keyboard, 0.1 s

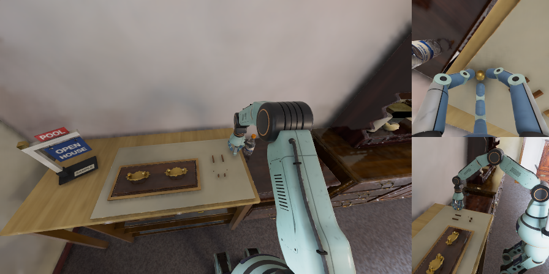R 184 692 544, 0 100 -1, -96 0 -29, 26, tips 0 -21 147, 18 10 147, -19 11 147. Base. Camera 724, 0 72 69, 100 0 0

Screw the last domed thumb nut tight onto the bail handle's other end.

> f2 x1
